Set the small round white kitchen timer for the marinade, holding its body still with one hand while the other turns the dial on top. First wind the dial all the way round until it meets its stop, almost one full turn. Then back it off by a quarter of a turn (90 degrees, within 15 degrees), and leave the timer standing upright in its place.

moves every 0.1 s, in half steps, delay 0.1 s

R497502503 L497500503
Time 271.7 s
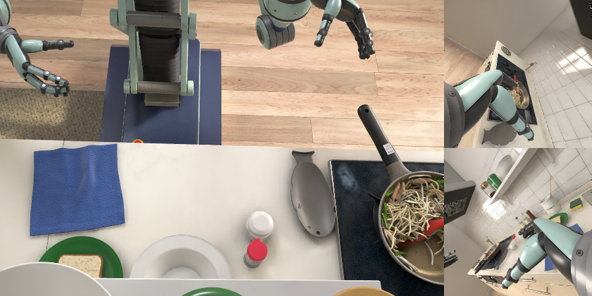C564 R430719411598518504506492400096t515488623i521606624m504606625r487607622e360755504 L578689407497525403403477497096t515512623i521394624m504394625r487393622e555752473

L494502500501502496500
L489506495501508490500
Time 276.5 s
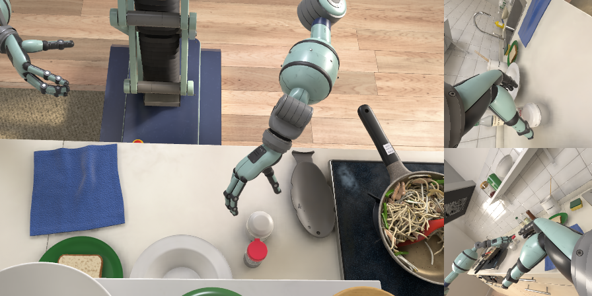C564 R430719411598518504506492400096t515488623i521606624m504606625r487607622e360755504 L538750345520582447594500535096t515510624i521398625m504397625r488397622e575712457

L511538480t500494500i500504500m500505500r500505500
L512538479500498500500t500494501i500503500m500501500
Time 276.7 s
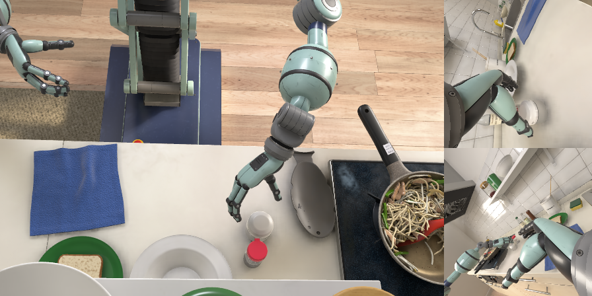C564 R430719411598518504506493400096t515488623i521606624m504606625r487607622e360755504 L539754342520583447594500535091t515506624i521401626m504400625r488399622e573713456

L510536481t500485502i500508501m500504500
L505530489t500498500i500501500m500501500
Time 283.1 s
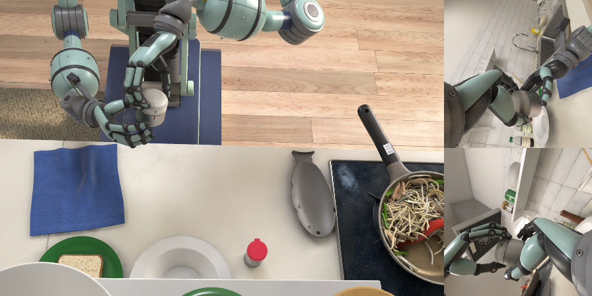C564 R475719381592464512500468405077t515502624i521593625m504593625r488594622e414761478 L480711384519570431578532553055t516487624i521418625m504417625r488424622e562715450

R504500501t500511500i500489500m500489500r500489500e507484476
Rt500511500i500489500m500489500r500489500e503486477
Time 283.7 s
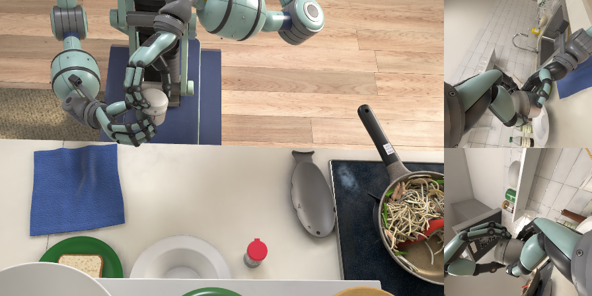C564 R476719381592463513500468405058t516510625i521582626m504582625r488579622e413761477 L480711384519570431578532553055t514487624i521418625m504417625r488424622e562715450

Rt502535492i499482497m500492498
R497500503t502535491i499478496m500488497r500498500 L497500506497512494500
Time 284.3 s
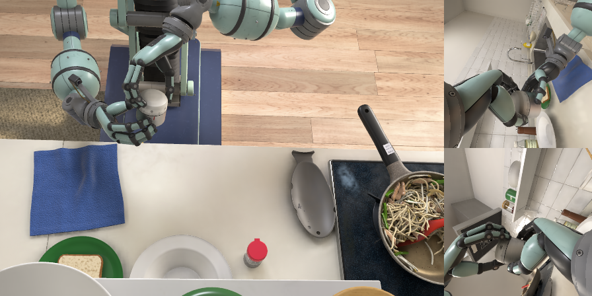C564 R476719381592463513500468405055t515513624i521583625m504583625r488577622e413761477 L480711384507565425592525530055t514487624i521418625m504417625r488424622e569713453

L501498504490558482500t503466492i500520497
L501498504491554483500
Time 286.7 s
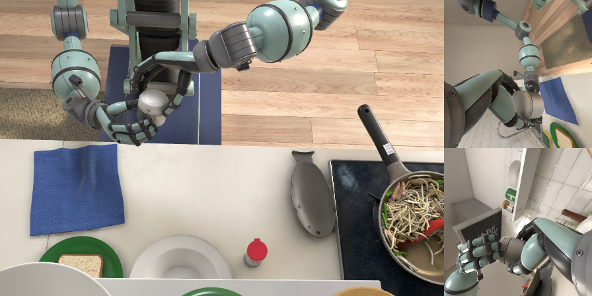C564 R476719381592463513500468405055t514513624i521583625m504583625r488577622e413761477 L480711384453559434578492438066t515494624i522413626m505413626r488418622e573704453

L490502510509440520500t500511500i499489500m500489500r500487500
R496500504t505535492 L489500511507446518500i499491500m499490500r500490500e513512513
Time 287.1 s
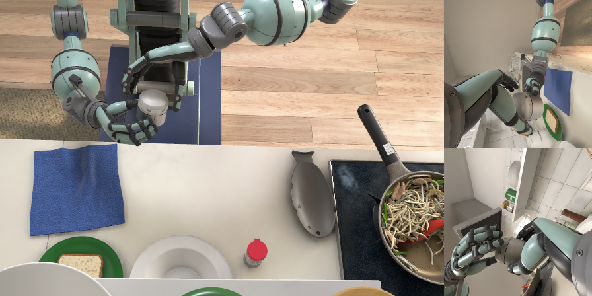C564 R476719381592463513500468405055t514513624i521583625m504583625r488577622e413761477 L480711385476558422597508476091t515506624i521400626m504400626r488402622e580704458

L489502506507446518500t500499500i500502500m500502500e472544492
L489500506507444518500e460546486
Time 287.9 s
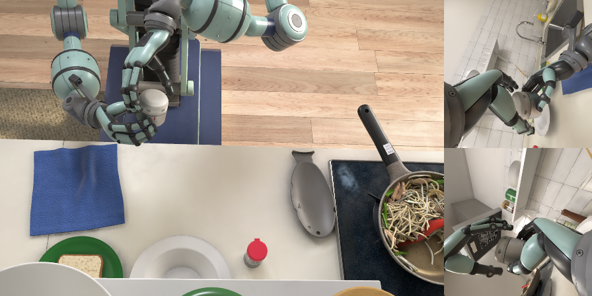C564 R476719381592463513500468405055t515513624i521583625m504583625r488577622e413761477 L479710384531570436564534568089t515505624i521401626m504401626r488401622e553721449

L493500499509446514500e439476477
L494500500506460508500
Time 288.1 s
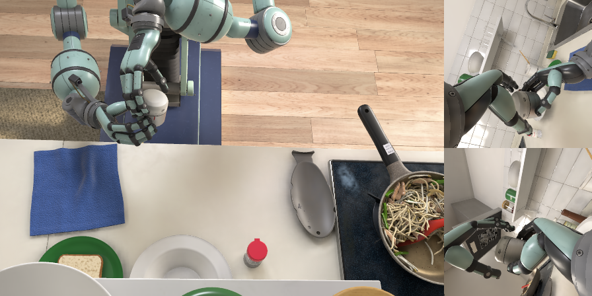C564 R476719381592463513500468405055t515513624i521583625m504583625r488577622e413761477 L479710384538574444549535580089t515505624i521401626m504401626r488401622e543720445

L496500501503478503500
hold
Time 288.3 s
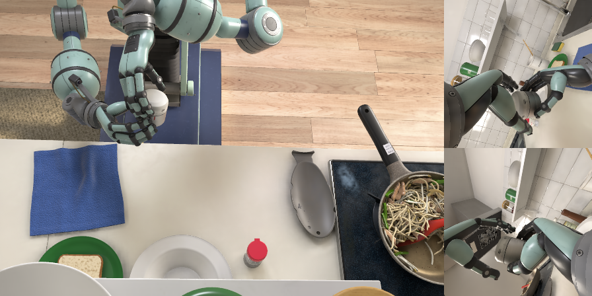C564 R476719381592463513500468405055t515513624i521583625m504583625r488577622e413761477 L479710384544577453532535588089t515505624i521401626m504401626r488401622e537718444

L497500503500498500500
hold
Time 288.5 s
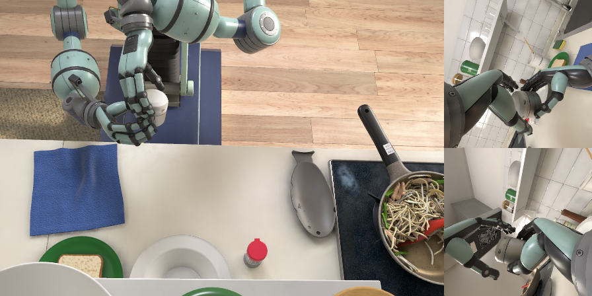C564 R476719381592463513500468405055t515513624i521583625m504583625r488577622e413761477 L479710384545577454531535588089t515505624i521401626m504401626r488401622e536718443

Lt500499500
Rt505535491 L497502503500502497500t500495500i500504500m500504500r500504500
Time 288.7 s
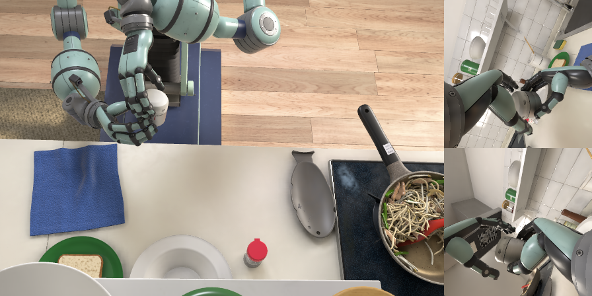C564 R476719381592463513500468405055t515513624i521583625m504583625r488577622e413761477 L479710384545577454530535589089t515505624i521401626m504401626r488401622e536718443

L499500501501504496500t500492500i500508500m500507500r500507500
L497500500500504494500t500490500i500510500m500510500r500510500
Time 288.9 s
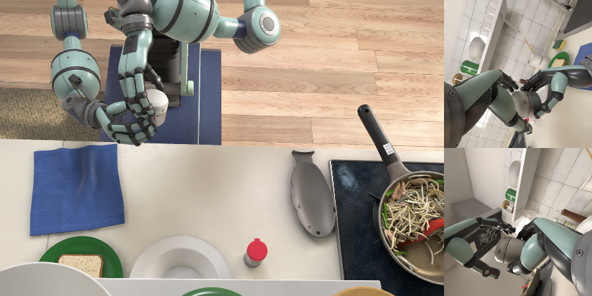C564 R476719381592463513500468405055t516513624i521583625m504583625r488577622e413761477 L479710384545577454532535588084t515502625i521404626m504403626r488403622e536718443

L497500500500502494500t500490500i500510500m500511500r500511500
Lt500489500i500510500m500511500r500511500
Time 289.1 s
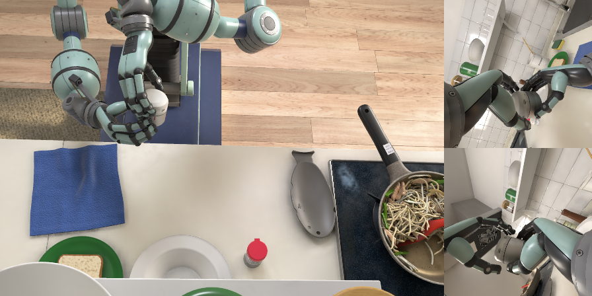C564 R476719381592463513500468405055t516513624i521583625m504583625r488577622e413761477 L479710383546576453533534588071t515496624i521410626m504410626r488410622e536717443

Lt499489500i500511500m500511500r500511500
Lt500501500i500511500m500511500r500510500
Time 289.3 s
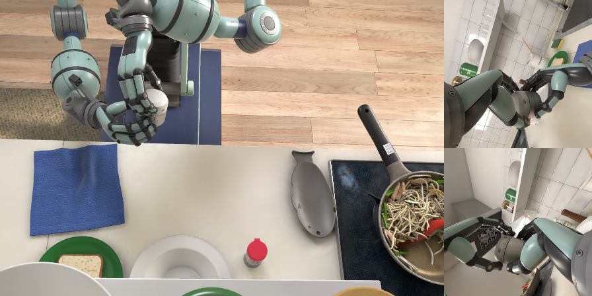C564 R476719381592463513500468405055t517513624i521583625m504583625r488577622e413761477 L479710383547575454534533588062t515491625i521415626m504415626r488415622e536717443

L497500503500502500500t500496500i500501500m500500499r500502500
L499500504499512496500t500488499i500502499m500500499r500499500
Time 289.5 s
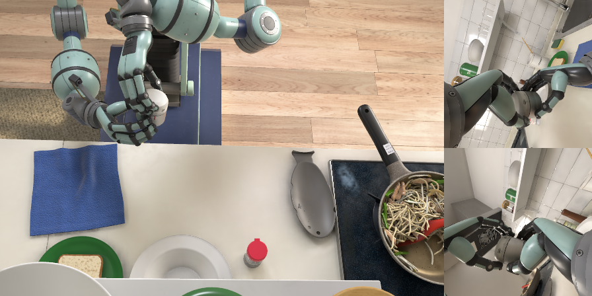C564 R476719381592463513500468405055t517513624i521583625m504582625r488577622e413761477 L479710383546575453534534588058t515492625i521419626m504420626r488423622e536717443

L499500507497524492500t501479498i500504499m500500499
L500500508494540486500t501482498i500507499m500503499
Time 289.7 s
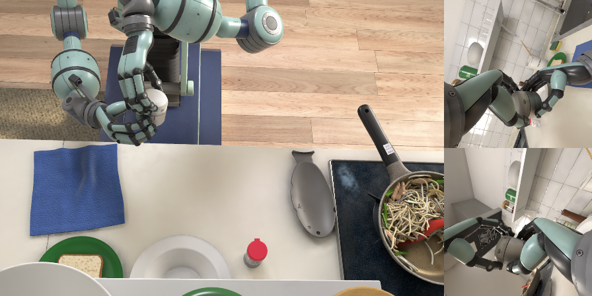C564 R475719381592463513500468405055t517513624i521583625m504583625r488577622e413761477 L479710383545574450540533586057t515490624i521417625m504417625r488421622e538717443

L502502510491554483500t500482498i500511499m500508499r500502500
Rt501535491 L503502511490566479500i500512499r500503500
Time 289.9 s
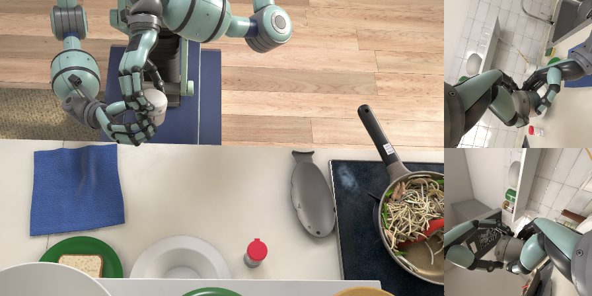C564 R475719381592463513500468405055t517513624i521583625m504582626r488577622e413761477 L479710384540571442556532577056t516488624i521417625m504417625r488421622e543718444

L504502510488574478500
L504500510487578476500e615474542
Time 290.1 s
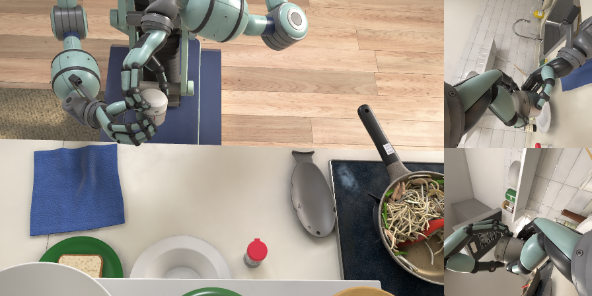C564 R476719381592463513500468405055t517513624i521583625m504583626r488577622e413761477 L479710384529565430576529559056t515489624i521418625m504418625r488423622e553718447

L504502510488578475500
L504500507491570477500
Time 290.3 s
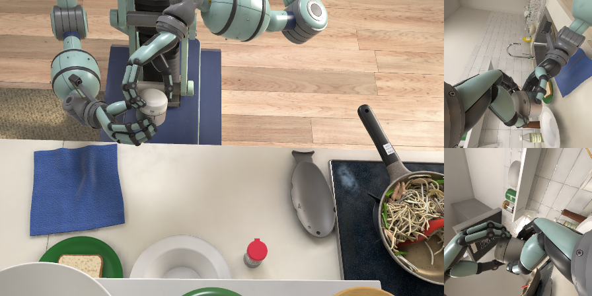C564 R476719381592463513500468405055t517513624i521583625m504583626r488577622e413761477 L479711384518561423589524540056t515489624i521418625m504418625r488424622e565716452

L506500506493562482500
L504498504493556485500
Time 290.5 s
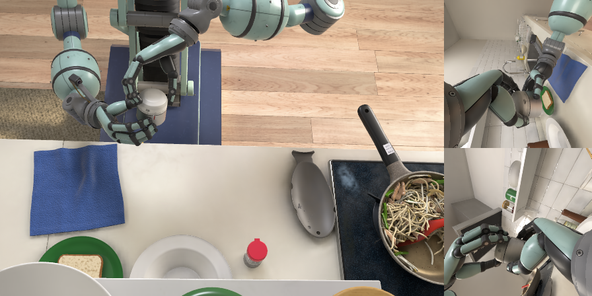C564 R476719381592463513500468405055t516513624i521583625m504583626r488577622e413761477 L480711384498557418599515508056t515489625i521418625m504418625r488424622e573711455

L503498503493552485500
L503498503493550485500
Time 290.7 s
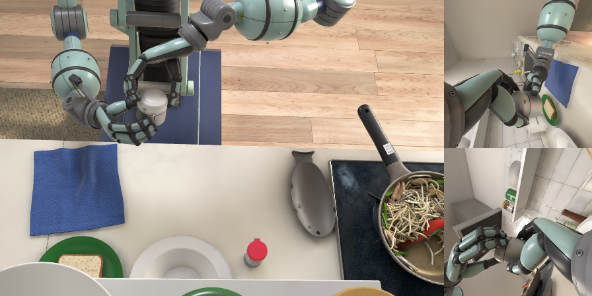C564 R476719381592463513500468405055t516513624i521583625m504583626r488577622e413761477 L480711384488556418599510492056t516489625i521418625m504418625r488424622e579705458

L503498503493548485500
L503498500491550483500e477520486
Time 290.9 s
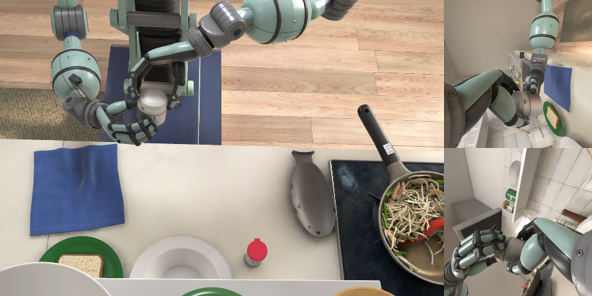C564 R476719381592463513500468405055t516513624i521583625m504583626r488577622e413761477 L481711384473555421595502469056t516489625i521418625m504418625r488424622e581701458

L503498500491556480500e449550472
L503502500493562479500
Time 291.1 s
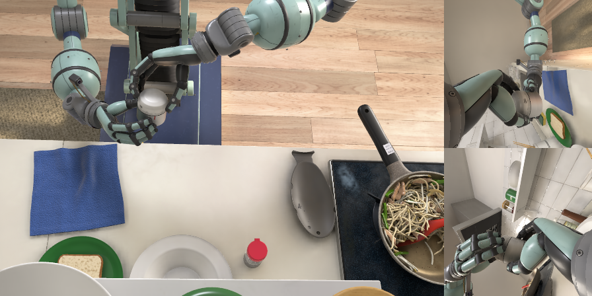C564 R476718381592463513500468405055t516513624i521583625m504583626r488577622e413761477 L481711384462555426587495451056t517489625i521418625m504418625r488424622e580702458

L501502499493566479500
L501500499491564480500
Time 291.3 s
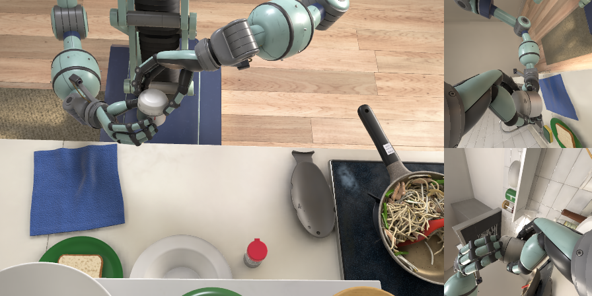C564 R476719381592463513500468405055t516513624i521583625m504583626r488577622e413761477 L481711384449556435572487432056t517489625i521418625m504418625r488424622e574706454

L499498501491552483500
L497500503494536486500
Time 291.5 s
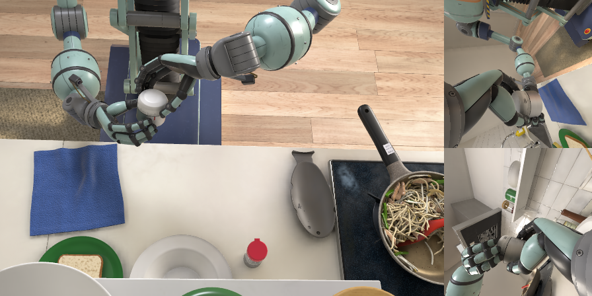C564 R476719381592463513500468405055t516513624i521583625m504583626r488577622e413761477 L481711383439558446554481418056t517489625i521418625m504418625r488424622e569704450

L499500504497518492500t497482497m501506499
Rt501535491m501488497
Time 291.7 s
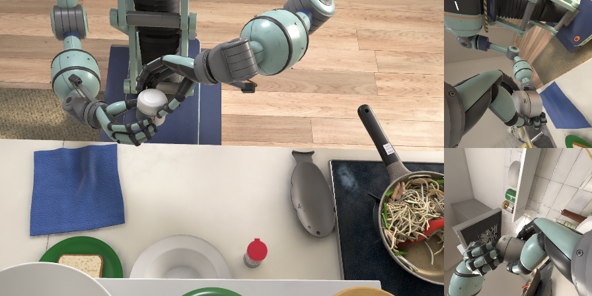C564 R476719381592463513500468405055t517513624i521583625m504583626r488577622e413761477 L481710383435560452544478413056t517489625i521418625m504418625r488424622e564702448

hold
hold
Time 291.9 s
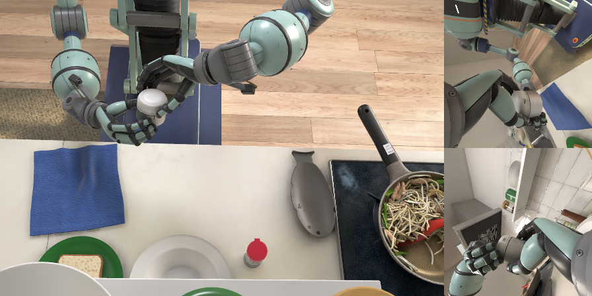C564 R476719381592463513500468405055t516513624i521583625m504583626r488577622e413761477 L481711384435560453543477412056t516489624i521418625m504418625r488424622e563701447

hold
hold
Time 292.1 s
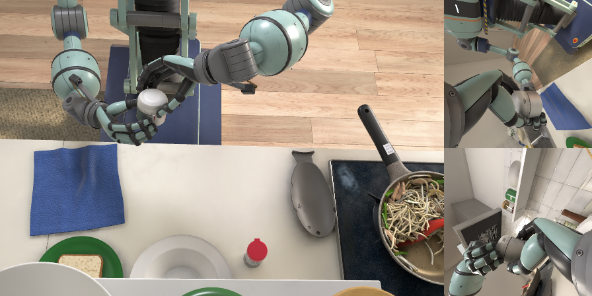C564 R476719381592463513500468405055t516513624i522583625m505583626r488577622e413761477 L481711384435560453543477413056t516489624i522418625m505418625r488424622e563701447

L497498506
hold
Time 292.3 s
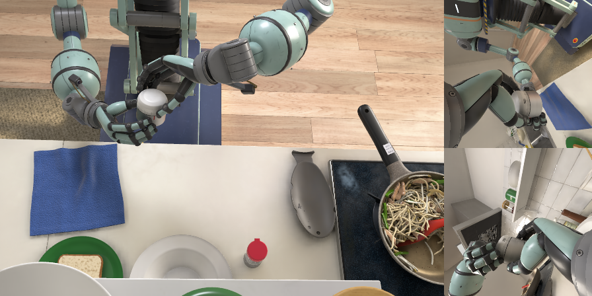C564 R476719381592463513500468405055t516513624i522583625m505583626r488577622e413761477 L481711384435560453543477413056t516489624i522418625m505418625r488424622e563701447

L499498504500500500500
hold
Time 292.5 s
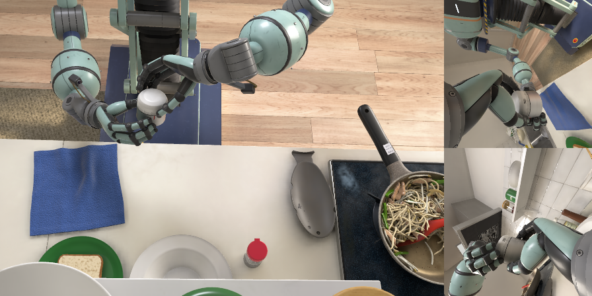C564 R476719381592463513500468405055t516513624i522583625m505583626r488577622e413761477 L481711384436560453543477413056t516489624i522418625m505418625r488424622e563701447

hold
L497498506500498500500t499488499i499507499m500504499
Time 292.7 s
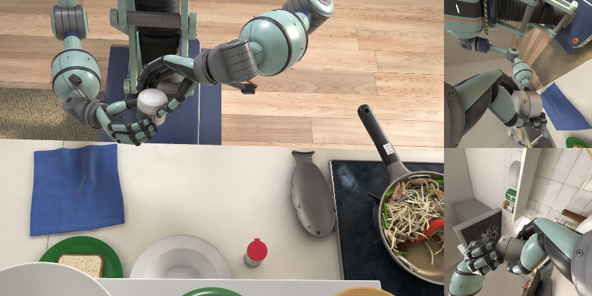C564 R476719381592463513500468405055t516513624i522583625m505583626r488577622e413761477 L481711384435560453543478412056t516489624i522418625m505418625r488424622e563701447

L497498506500496500500t500497500i500502500m500501500
L497498506500496500500t500501500i500499500m500499500
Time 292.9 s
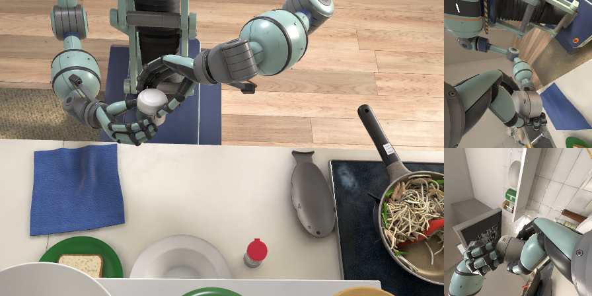C564 R476719381592463513500468405055t516513624i522583625m505583626r488577622e413761477 L481710384436560452544478413056t516489624i522418625m505418625r488424622e564702447

L497500506500494503500r500499500
L497500506501486504500t499500500i500499500m500499500r500498500
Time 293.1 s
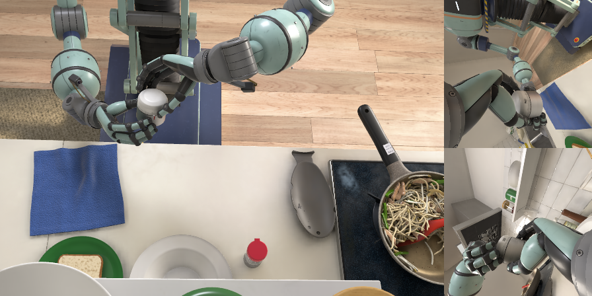C564 R476719381592463513500468405055t516513624i522583625m505583625r488577622e413761477 L481710384436560451545478414059t517491624i522417625m505417626r488424622e564702447

L497502506503474508500t499500500i500499500m500499500
L494500509506460514500t499503500i500496500m500496500r500495500
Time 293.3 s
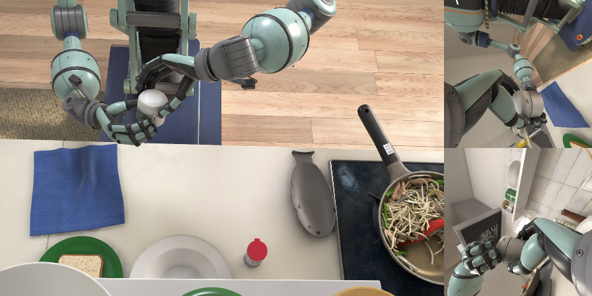C564 R476719381592463513500468405055t515513624i522583625m505583625r488577622e413761477 L481710384438559449549479416060t516491624i522416625m505416626r488423622e565703448

L494502509507446515500t499508500i499492500m500493500r500490500e540520528
L493502510509440517500t499509500i499490500m500490500r500485500e543512531
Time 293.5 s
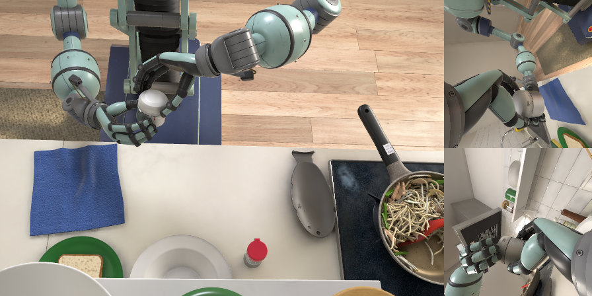C564 R476719381592463513500468405055t514513624i522583625m505583625r488577622e413761477 L481710384445557439566485427064t516492624i522414625m505414626r488420622e569705451

L492502511509438520500t500510500i499490500m500489500r500485500
Rt505534492i498478497 L490500510507440521500t500508500i500492500m500491500r500488500
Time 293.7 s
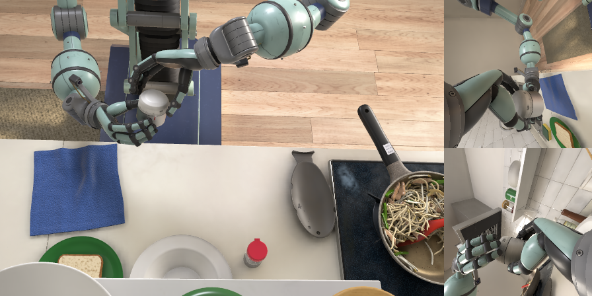C564 R476719381592463513500468405055t514513624i522583625m505583625r488577622e413761477 L481710384457556429582492444077t515499624i521407625m505408626r488410622e575706455

L489502509509444520500i500496500e506526511
L490500507509446517500e487538502
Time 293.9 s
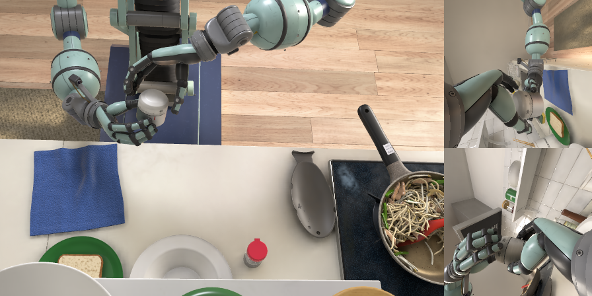C564 R476719381592463513500468405055t515513624i521583625m505583625r488577622e413761477 L481710384470555422593500464088t515504624i521401625m505402626r488402622e579706458

L489502506509446517500
L487500504507444518500
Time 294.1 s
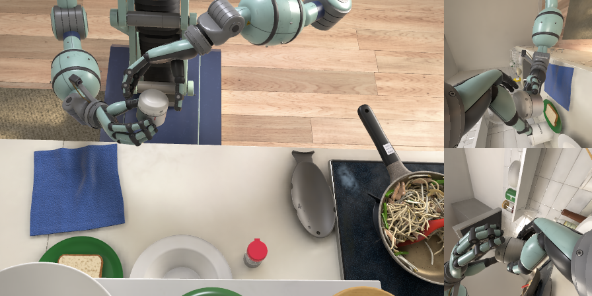C564 R476719381592463513500468405055t516513624i520583625m505583625r488577622e413761477 L480710384482556419598507484090t515506624i521401625m505401626r488401622e578710458

L487500504507440518500
L487500502510432521500
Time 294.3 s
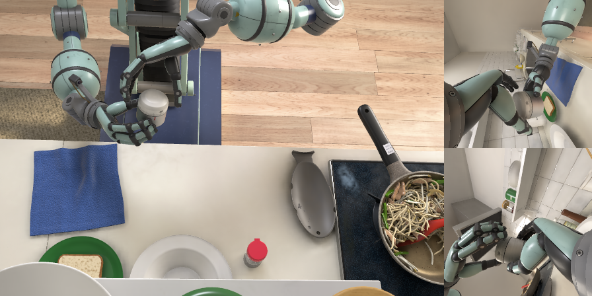C564 R476719381592463513500468405055t516513624i520583625m504583625r488577622e413761477 L480710384496557418599515506090t515505624i521401625m505401626r488401622e575714457

L487500499510424524500
L487500499510420524500
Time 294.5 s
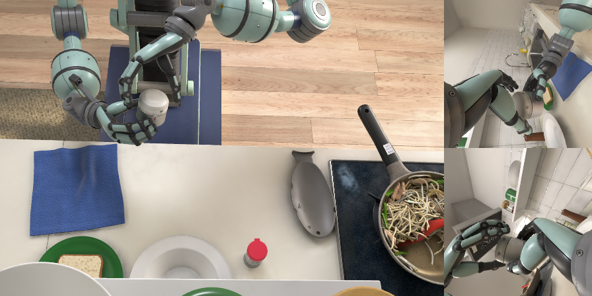C564 R476719381592463513500468405055t516513624i520583625m504583625r488577622e413761477 L480710384512561421592523532090t515505624i521401625m505401626r488401622e567719454

L489500497510418524500
L490500496512424522500
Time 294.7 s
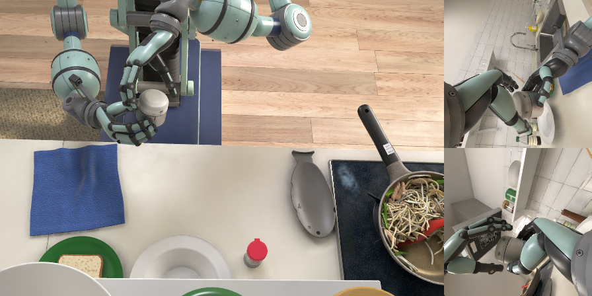C564 R476719381592463513500468405055t516513624i520583625m504583625r488577622e413761477 L479710384528566430576530558090t515505624i521401625m505401626r488401622e556723451

L491498497510432521500e415484473
L493500499509446514500e442478480
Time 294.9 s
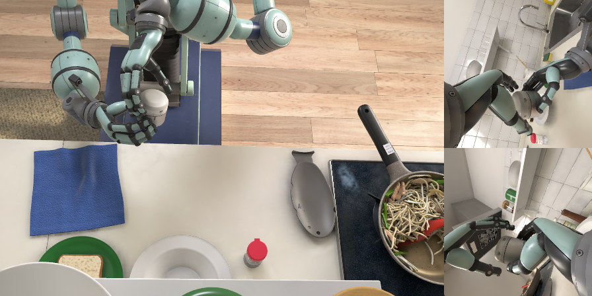C564 R476719381592463513500468405055t516513624i520583625m504583625r488577622e413761477 L479710384539572442554533578090t515505624i521401625m505401626r488401622e544724447

Rt502535491 L494500500506460508500
L496500501501478504500
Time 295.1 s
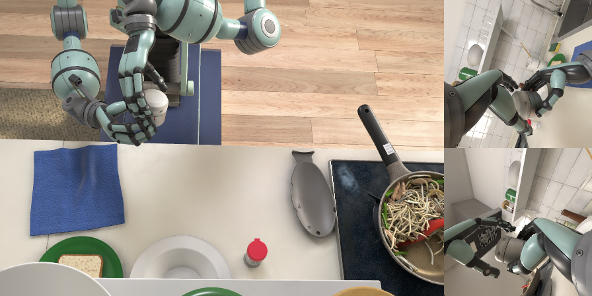C564 R476719381592463513500468405055t516513624i520583625m504583625r488577622e413761477 L479710383545575452537533587090t515505624i521401625m505401626r488401622e537721445

hold
hold
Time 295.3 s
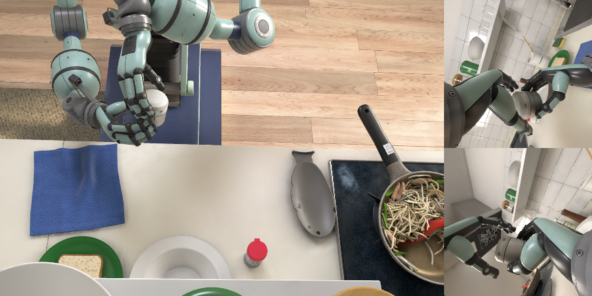C564 R476719381592463513500468405055t515513624i520583625m504583625r488577622e413761477 L479710383547576455531534589090t515505624i521401625m505401626r488401622e533720444

hold
hold
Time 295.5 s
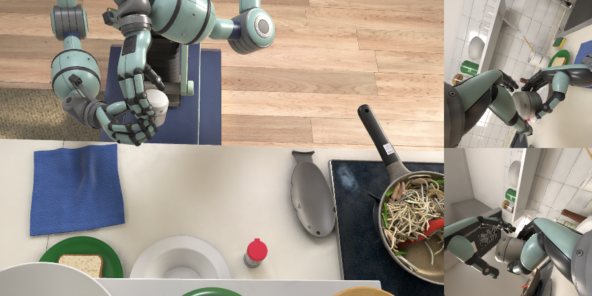C564 R476719381592463513500468405055t515513624i520583625m504583625r488577622e413761477 L479710384547576455531534589090t515505624i521401625m505401626r488401622e533720444

hold
L497502500
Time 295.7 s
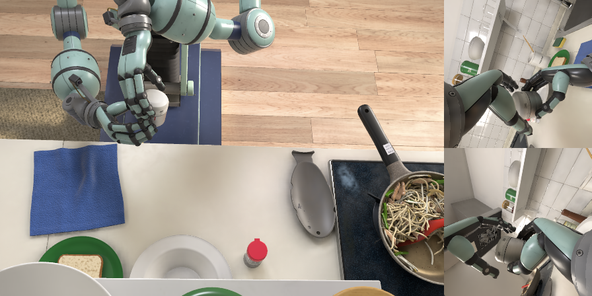C564 R476719381592463513500468405055t515513624i520583625m504583625r488577622e413761477 L479710383547576455531534589090t515505624i521401625m505401626r488401622e533720444

hold
hold
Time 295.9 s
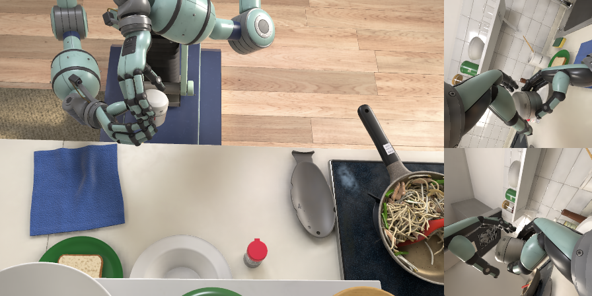C564 R476719381592463513500468405055t515513624i520583625m504583625r488577622e413761477 L479710383547576455531534589090t515505624i521401625m505401626r488401622e533720444

hold
L499500504501500501500t500497500i500503500m499502500r500502500
